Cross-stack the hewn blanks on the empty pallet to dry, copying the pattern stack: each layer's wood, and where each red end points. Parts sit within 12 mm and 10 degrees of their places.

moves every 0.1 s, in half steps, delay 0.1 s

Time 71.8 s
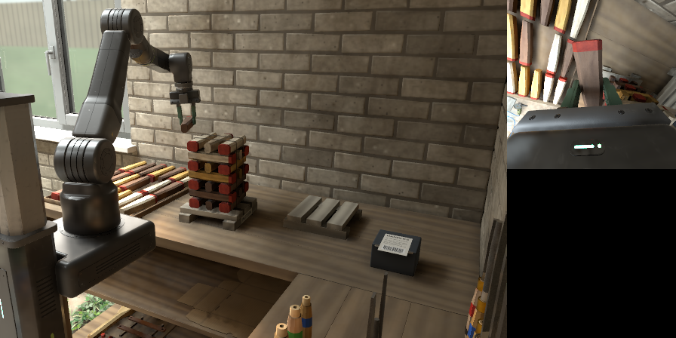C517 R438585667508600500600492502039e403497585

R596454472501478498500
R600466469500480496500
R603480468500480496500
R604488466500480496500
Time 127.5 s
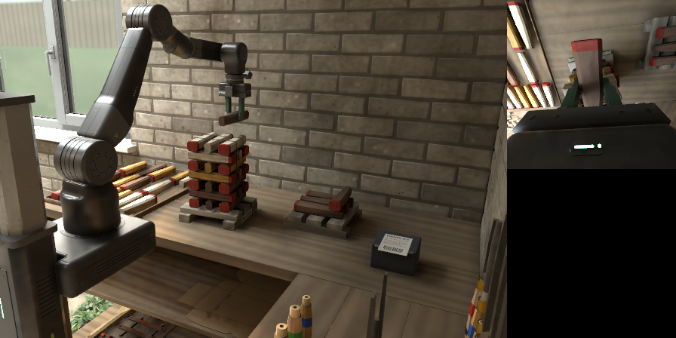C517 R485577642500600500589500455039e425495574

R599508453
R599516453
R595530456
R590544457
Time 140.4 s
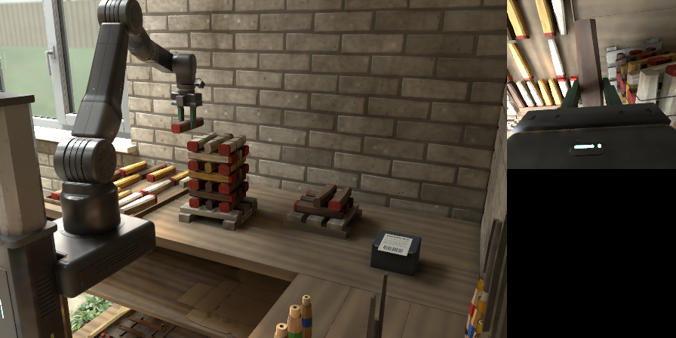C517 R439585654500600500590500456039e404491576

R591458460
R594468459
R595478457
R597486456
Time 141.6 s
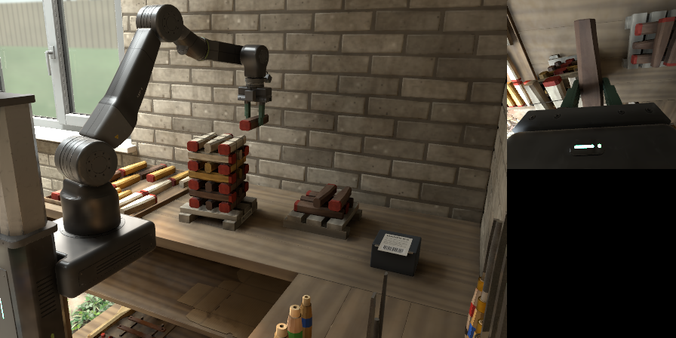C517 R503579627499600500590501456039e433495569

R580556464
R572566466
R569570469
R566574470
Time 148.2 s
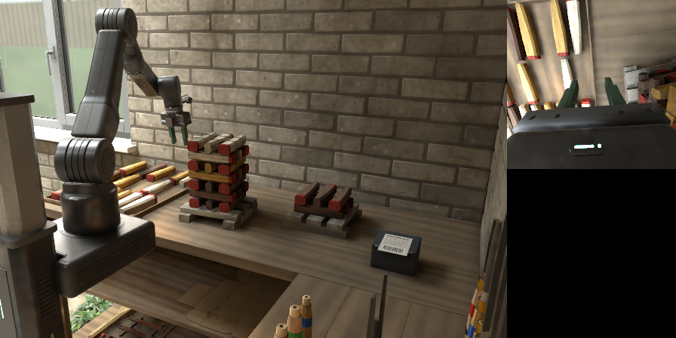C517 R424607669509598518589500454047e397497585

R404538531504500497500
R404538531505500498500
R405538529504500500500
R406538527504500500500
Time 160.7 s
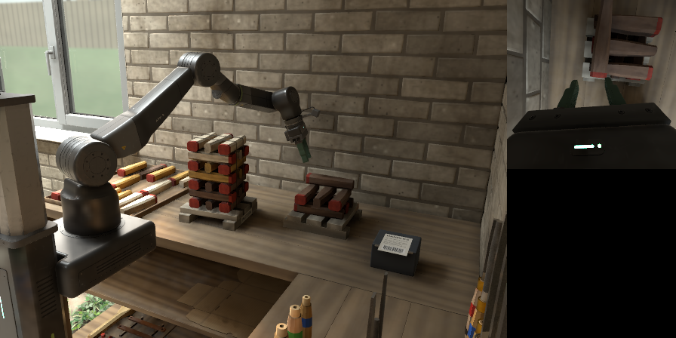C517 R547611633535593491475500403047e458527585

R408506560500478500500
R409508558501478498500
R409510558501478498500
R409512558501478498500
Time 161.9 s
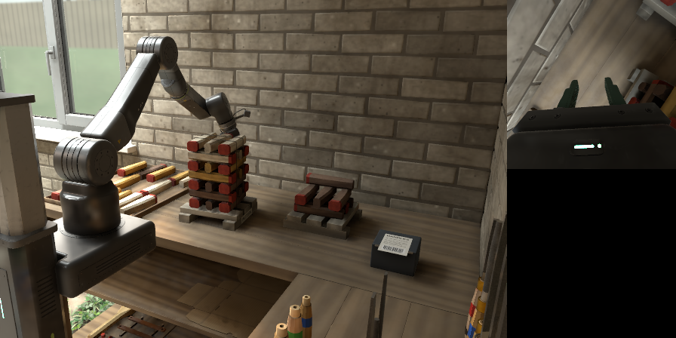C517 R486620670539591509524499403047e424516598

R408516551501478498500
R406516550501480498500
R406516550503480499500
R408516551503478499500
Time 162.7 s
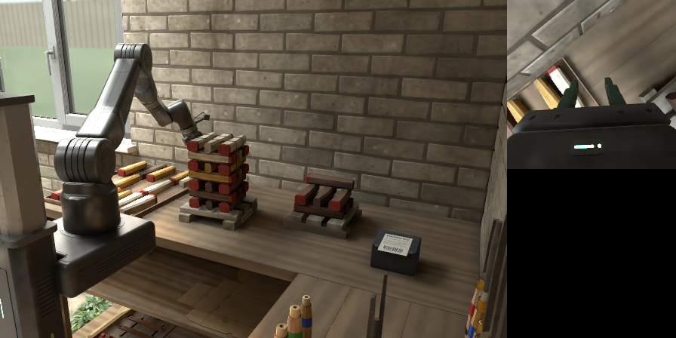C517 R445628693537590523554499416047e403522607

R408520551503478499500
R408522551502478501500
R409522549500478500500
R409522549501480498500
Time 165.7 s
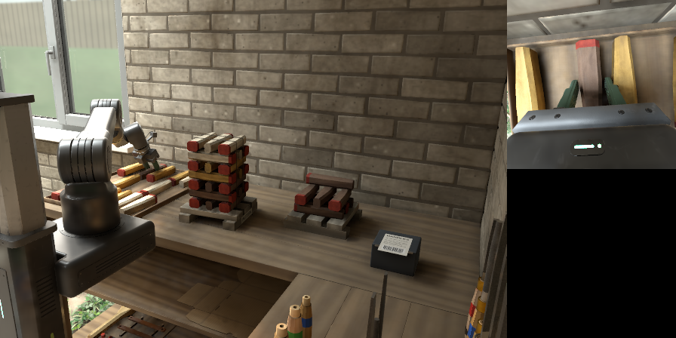C517 R384656733522588542589500455047e372569623

hold
hold
R501496498500500500479
hold
hold
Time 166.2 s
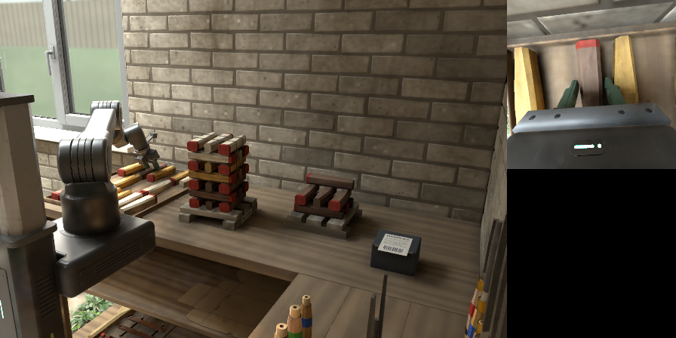C517 R384656734522588542589500455047e372570623

hold
hold
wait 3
R502478496
R502456496
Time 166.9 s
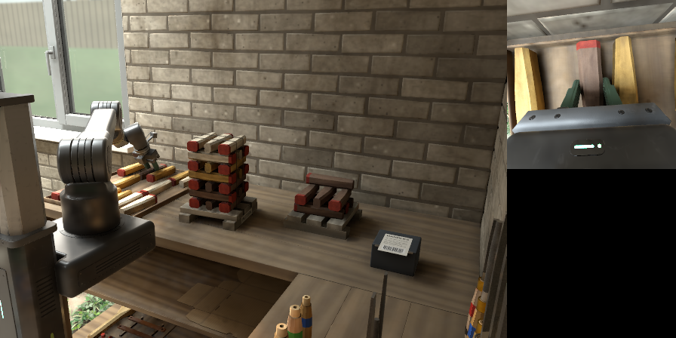C517 R384656734522588542589500455039e372570623

R505426494502504501500
R515414487500508500500
R539416475500514500500
R564430460500518500500
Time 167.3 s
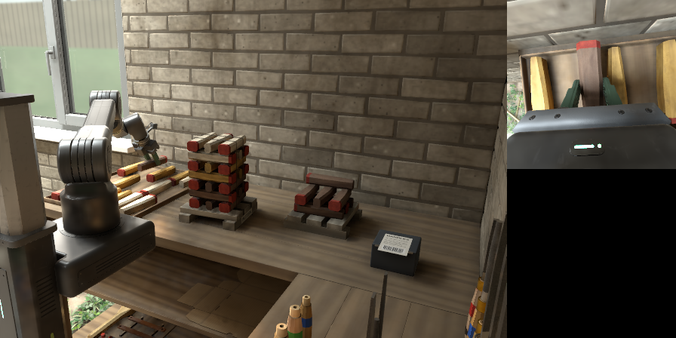C517 R385643733523588542588500452039e373559622

R583446449500520500500
R590460444500522500500
R595468442500522500500
R596472440500522500500
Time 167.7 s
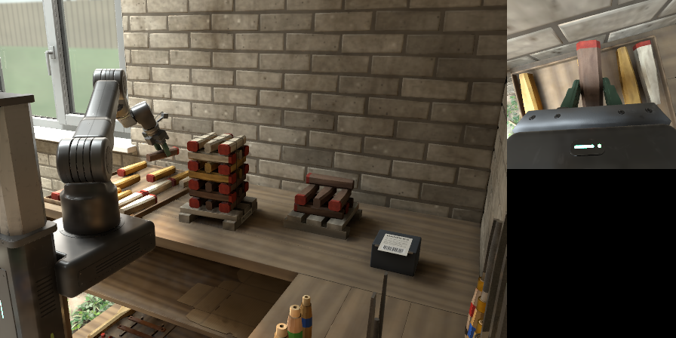C517 R402631723529588538580500440039e380541617

R597476439500522500500
R597478439500522500500
R598478441499522497500
R596478440498522499500
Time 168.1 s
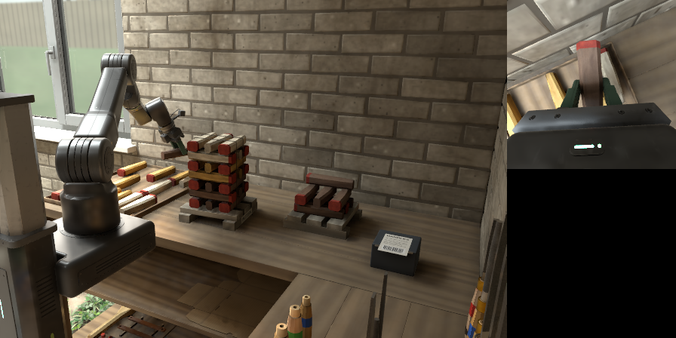C517 R423626710534588533569501427039e391529612

R597478439500522500500
R597478439500522500500
R596480440500522500500
R596480440500522500500
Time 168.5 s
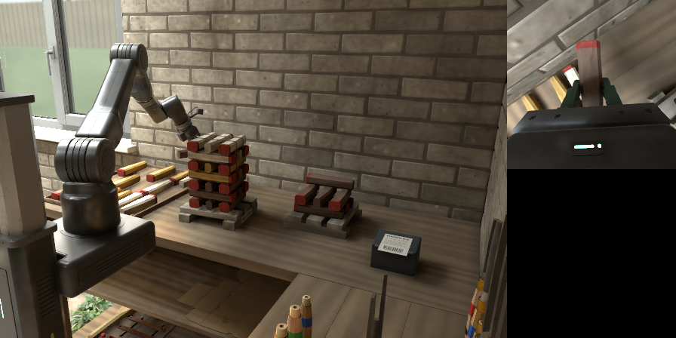C517 R445622698539588526556500417039e401521607

R597480439501522498500
R597480439501522498500
R595480438500522500500
R594480439498522499500
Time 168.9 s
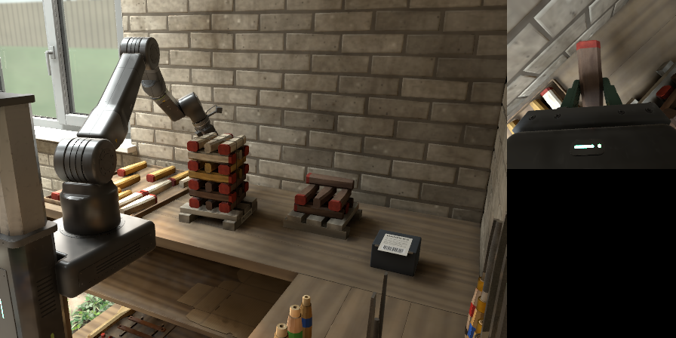C517 R466618685544588520541500409039e411516602

R594480439498520499500
R594482439500520500500
R595482438500522500500
R595480438500522500500
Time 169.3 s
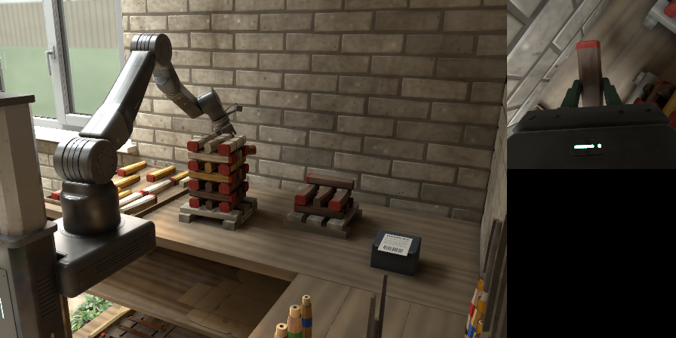C517 R487614672546588512526500403039e421514597

R595480438500522500500
R593482439501522498500
R592484436501522498500
R591484433500522500500
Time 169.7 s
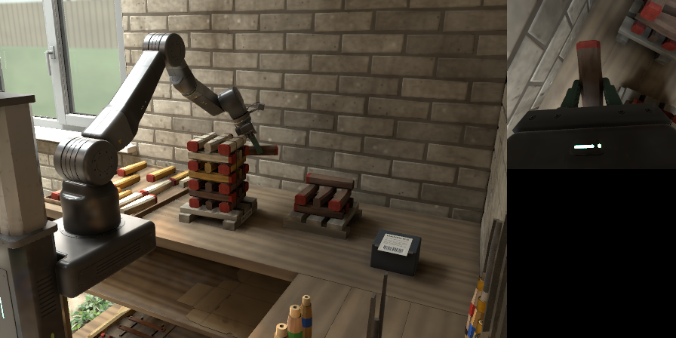C517 R509611658547588504509500400039e432514593

R588486430500522500500
R584490428498522499500
R583494423498520499500
R580498419501520498500
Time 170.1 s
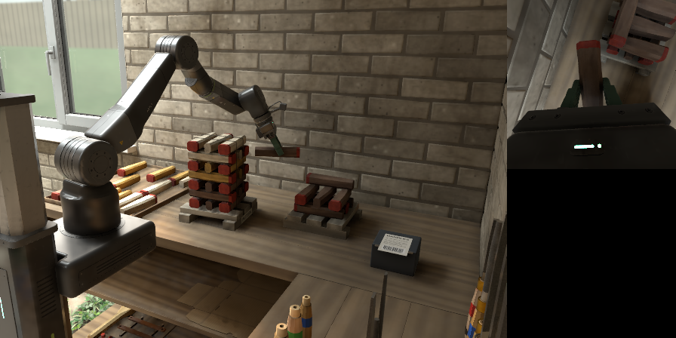C517 R528608643547588496492500400039e442516588

R575502415501522498500
R571506415500522500500
R571510415498522499500
R571512415499522497500
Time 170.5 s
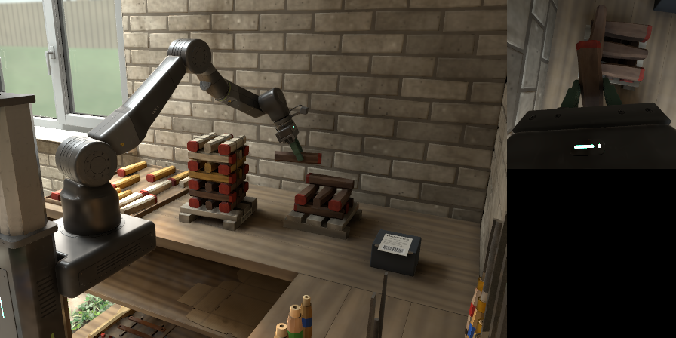C517 R548610623546588488474500403039e455520580

R567518417500522500500
R561522425500520500500
R548520443501516498500
R532516462501512498500
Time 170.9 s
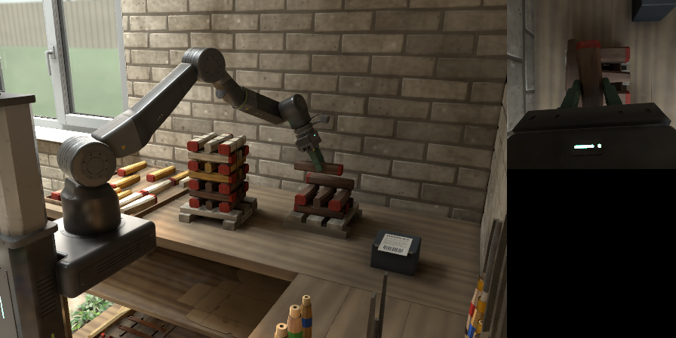C517 R561614608543588481461500408039e463525577

R514506480
R503500495498502499500
hold
hold
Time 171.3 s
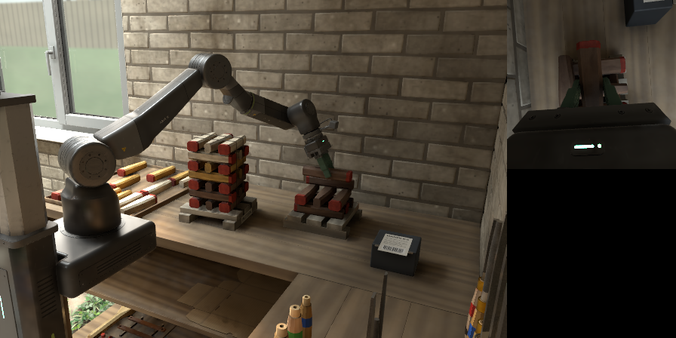C517 R566616602543588479456500410039e467528575

hold
hold
R496496500
R493496501
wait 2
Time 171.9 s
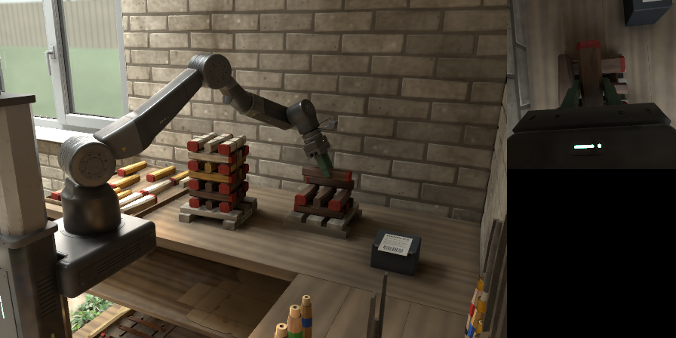C517 R566617603543588478456500410039e467528575

hold
R497516501
R497534501
R496544498
R496540498
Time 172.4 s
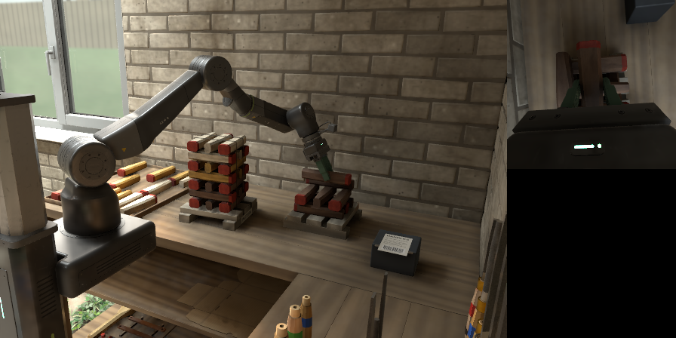C517 R566621603543588478455499410039e467530576

R496530498
R498518499500500500510
R498504499500500500508
hold
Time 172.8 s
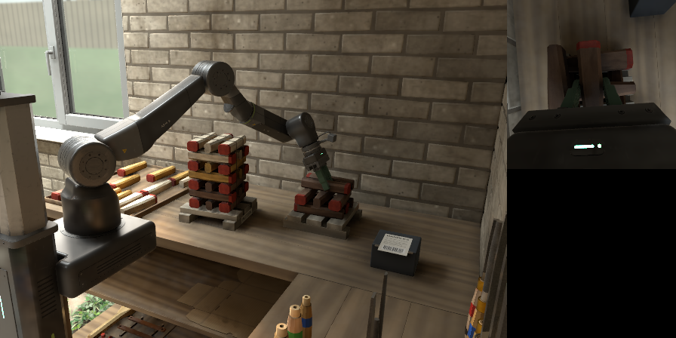C517 R566628603543588478456499410039e469533577

hold
hold
hold
hold
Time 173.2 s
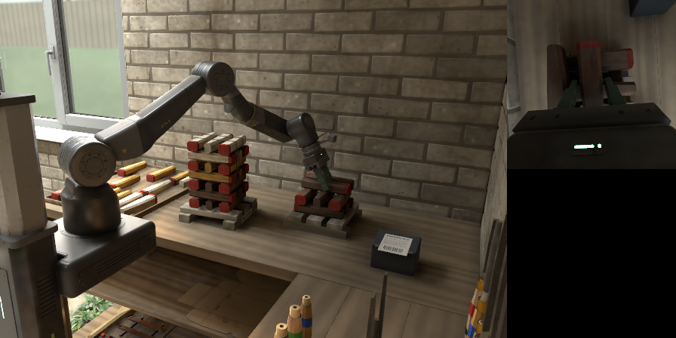C517 R566628603543588478456499410047e469534577

hold
R497478501
R496454500
R487428503502496501500
R472414506501492503500
R445410513503486504500
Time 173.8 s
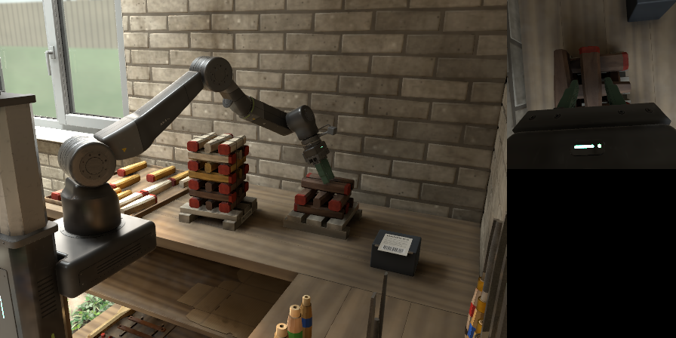C517 R565619603543588479457500410047e467528576

R419416520503482504500
R404426524502482505500
R396436527501482507500
R392444525501480507500
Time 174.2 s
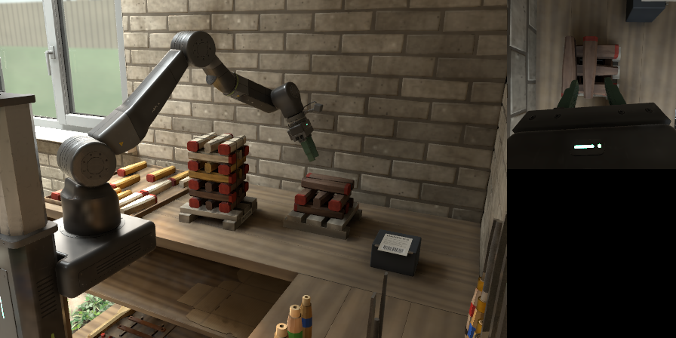C517 R549601607542589486468500405047e453510572

R389446526501480507500
R388448528501482507500
R386452528501482507500
R384456528501482507500
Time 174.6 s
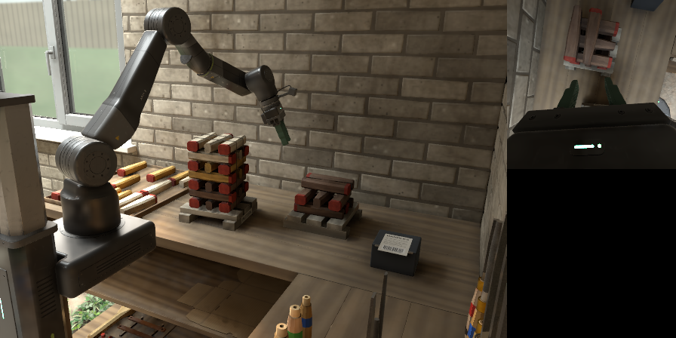C517 R526590613540592493482500402047e437496567

R384458528501480507500
R384464528501480507500
R381472529501482507500
R380482530500482509500
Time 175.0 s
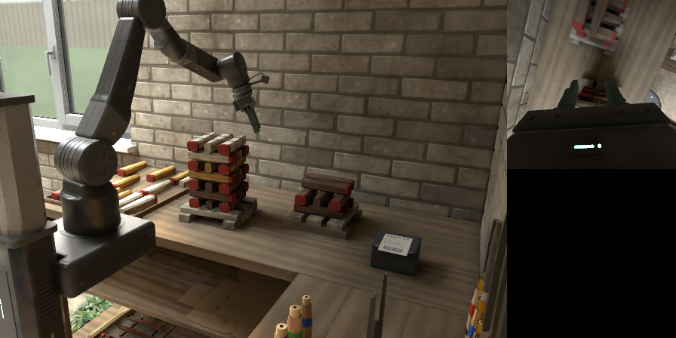C517 R500581619536593499497500400047e421486561

R379490529500480509500
R379496529499480506500
R377500529499482506500
R377506529498482508500
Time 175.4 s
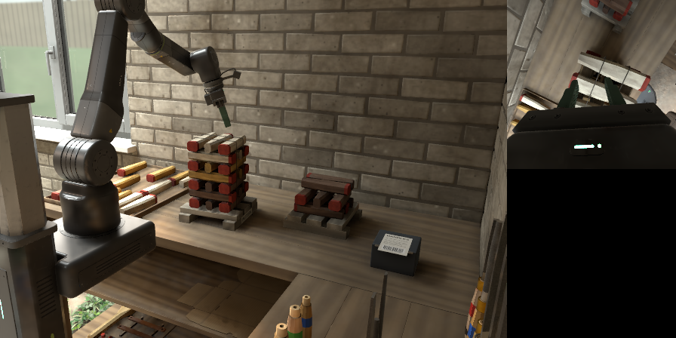C517 R474578626531595504512500401047e409481556

R379510529498480508500
R381520529499480506500
R381528529501482507500
R383538525498482508500
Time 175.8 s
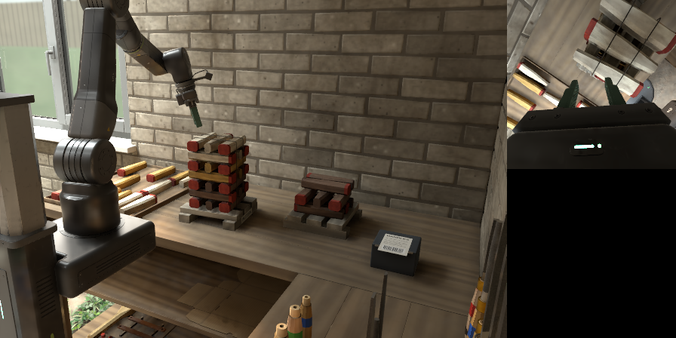C517 R447581632526596506526499403047e400480554

R387544525498480508500
R389550526498480508500
R390552524498480508500
R390554524496480507500
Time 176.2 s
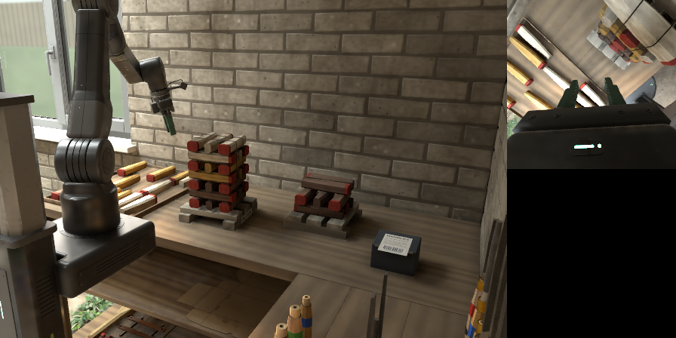C517 R422590638520598508540500408047e393481559

R391554522497482505500
R390556524499482506500
R391556522496480507500
R393554523496480507500
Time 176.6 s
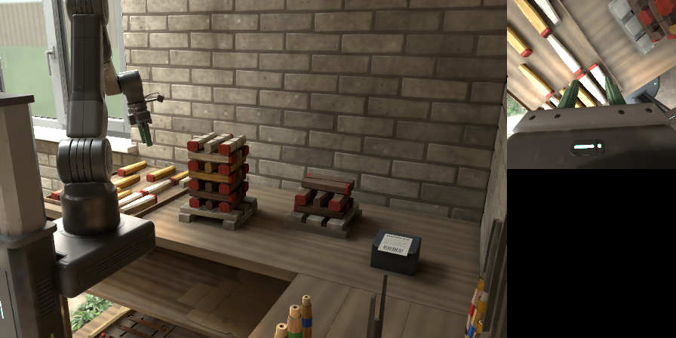C517 R398602643515598509553500415047e384485567

R393554523496480507500
R392556520497480505500
R394556521497482505500
R394554521496482507500
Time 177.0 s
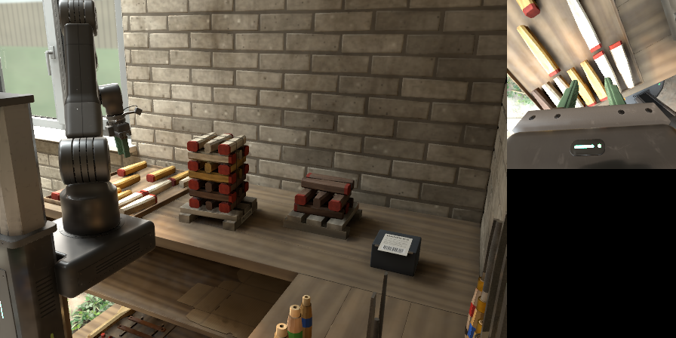C517 R374615648510599508565499424047e373493577

R394554521496480507500
R394554521496480505500
R394554521496482505500
R394554521496482505500
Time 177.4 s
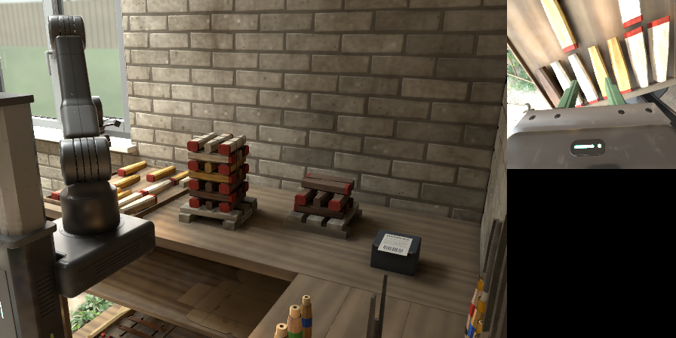C517 R350627653506600505575499434047e360504586

R395552519497480505500
R400550518496480505500
R409546518496482505500
R429536514496486505500
